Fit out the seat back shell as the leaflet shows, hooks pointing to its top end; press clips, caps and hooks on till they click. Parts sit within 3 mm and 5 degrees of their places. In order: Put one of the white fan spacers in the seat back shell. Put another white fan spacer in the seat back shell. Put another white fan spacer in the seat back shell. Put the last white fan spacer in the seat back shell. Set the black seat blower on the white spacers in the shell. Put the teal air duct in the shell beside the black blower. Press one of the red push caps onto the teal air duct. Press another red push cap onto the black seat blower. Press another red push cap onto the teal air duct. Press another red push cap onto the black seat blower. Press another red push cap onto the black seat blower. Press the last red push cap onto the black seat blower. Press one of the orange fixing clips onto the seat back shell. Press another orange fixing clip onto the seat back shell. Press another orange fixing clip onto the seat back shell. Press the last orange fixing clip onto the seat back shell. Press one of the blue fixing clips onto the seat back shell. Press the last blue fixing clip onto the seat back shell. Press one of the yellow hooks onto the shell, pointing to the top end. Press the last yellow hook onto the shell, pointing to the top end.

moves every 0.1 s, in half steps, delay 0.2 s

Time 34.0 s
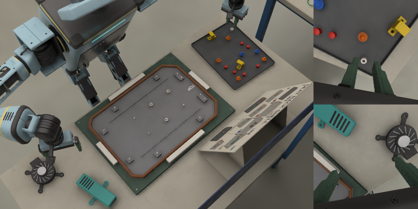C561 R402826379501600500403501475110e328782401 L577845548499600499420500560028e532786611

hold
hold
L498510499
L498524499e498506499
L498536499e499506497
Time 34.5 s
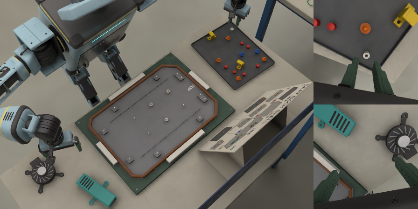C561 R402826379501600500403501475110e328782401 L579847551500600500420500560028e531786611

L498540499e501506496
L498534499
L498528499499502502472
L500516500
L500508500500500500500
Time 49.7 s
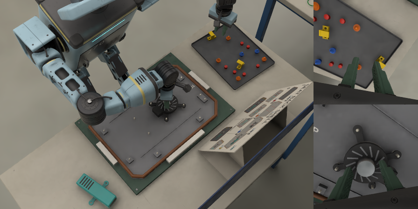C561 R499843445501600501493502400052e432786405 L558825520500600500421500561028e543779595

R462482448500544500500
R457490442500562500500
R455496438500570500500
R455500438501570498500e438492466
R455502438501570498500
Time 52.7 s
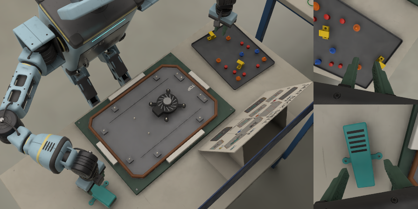C561 R431842353500600500553500585070e361784387 L558825520500600500421500561028e543779595

hold
R500504500
hold
hold
R501510503
R501522506500502500500
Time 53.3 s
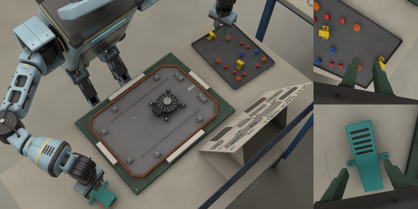C561 R430846350500600500556500583070e361786387 L558825520500600500421500561028e543779595

R500534507
R501540506
R501538503
R500526500500500500460
R500514500500500500460
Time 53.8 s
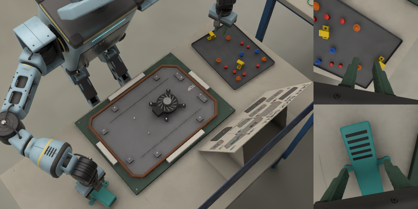C561 R430851351500600500557500582070e361788387 L558825520500600500421500561028e543779595

R500508500500500500460
R500504500500500500460
R500504500500500500490
R500504500500500500490
R500504500500500500490 L500500500
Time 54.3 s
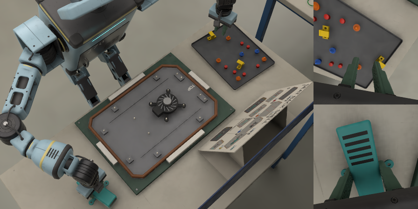C561 R430856352500600500557500582049e361789387 L558825520500600500421500561028e543779595

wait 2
R500490500
R500474500
R500454500
R502442504500498500500
R511428517500490500500e498470499
R520424535500480500500e504468498
R537446561500462500500e508478498
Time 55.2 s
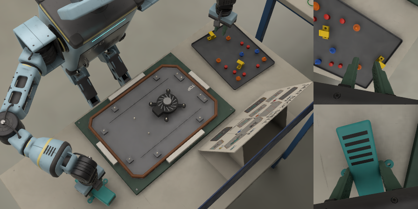C561 R430847352500600500557500582049e360787387 L558825520500600500421500561028e543779595

R551472582500446500500
R558492594502438501500
R561498596502438501500
R560502598500440500500
R558500597500440500500
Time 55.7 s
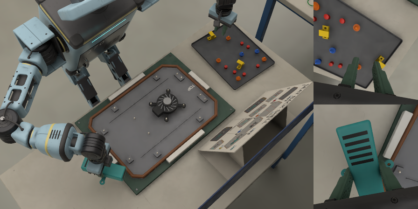C561 R440836369500600500521500598049e364782386 L558825520500600500421500561028e543779595

R558500597501438498500e560494497
R558500597503438499500e568492500
R559500595502438501500e569496501
R559502595500442500500e574500504
R554506592500456500500e578502509
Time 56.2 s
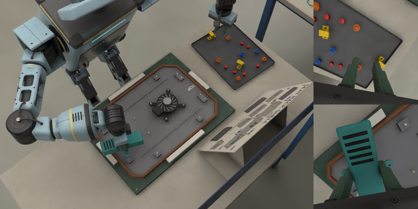C561 R454836393500600500470500595049e379781385 L558825520500600500421500561028e543779595

R551508582501472498500e572502512
R534520557501486498500
R519524529
R507516512500500500500
R502506504
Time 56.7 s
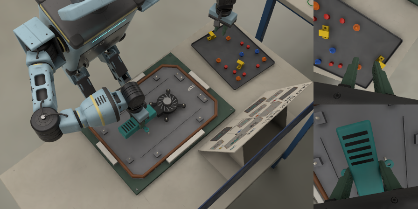C561 R469838418500600501434500575049e397782387 L558825520500600500421500561028e543780595

hold
hold
R501514498
R499528497501500498500
R498534499
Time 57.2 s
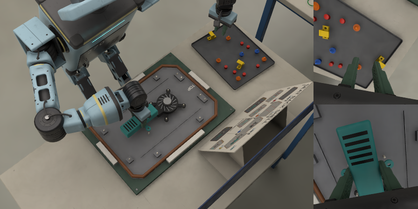C561 R470840420500600501434500575049e399783387 L558825520500600500421500561028e543780595

R498532499
R500526500
R500518500
R500518500
R500520500
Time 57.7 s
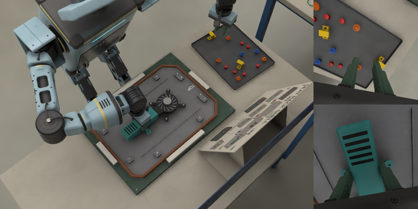C561 R470848419501600501434500575049e399787387 L558825520500600500421500561028e543780595

hold
R500504500
hold
R500500500
R500500500500500500521
hold
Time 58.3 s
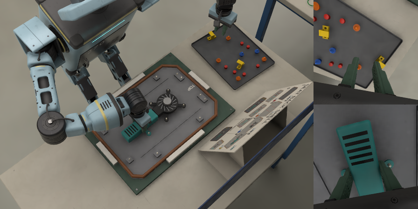C561 R470852419501600501434500575049e399789387 L558825520500600500421500561028e543780595

hold
hold
R500496500 L501500498500498500500
R500476500 L503506492500490500500
R495456497 L506514484500478500500
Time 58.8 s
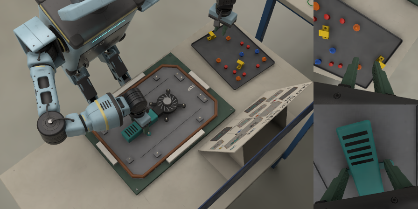C561 R470852419501600501434500575070e399789387 L558825520500600500421500561028e543780595

R472448484 L508524474500460500500
R445452468 L511532462500444500500
R425462454 L513542451500438500500e523492455
R416470449 L518548445499436502500e523492448
R412476448 L520550441497436501500e523496441
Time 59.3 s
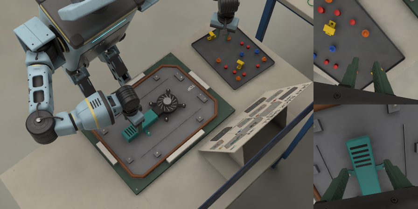C561 R464841416501600501434500575070e392784386 L560830515500600501407500536028e546779590

R410478447 L519550443498436499500
R410478447 L516544448500436500500
R410478447e398490519 L514536457500440500500
R410480447499500502500e407490524 L511526469500454500500
R410480447e411496529 L506518480498470499500
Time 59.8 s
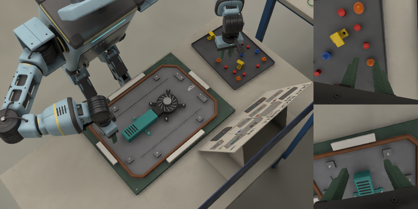C561 R439834400501600501434500575070e364782386 L565844499499600501404499472028e552779575

R410478447e417500534 L502510489498484499500
R412478448
R415482450
R425484454
R444484465
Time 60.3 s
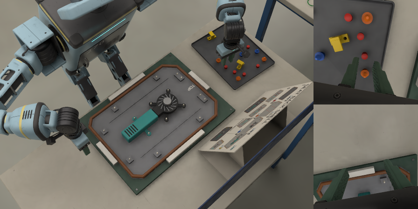C561 R414828386501600500434500575070e339781394 L566848495499600500412499453028e553779570

R462490477
R482496488
hold
hold
hold
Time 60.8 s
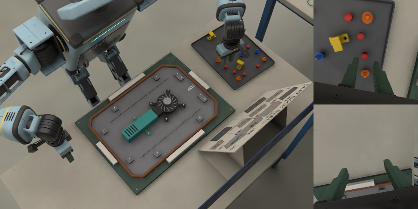C561 R403825378500600500434500575070e329782401 L566848495499600500412499453028e553779570

L502510501
L502522501
L502534501
L502538501
L501536503
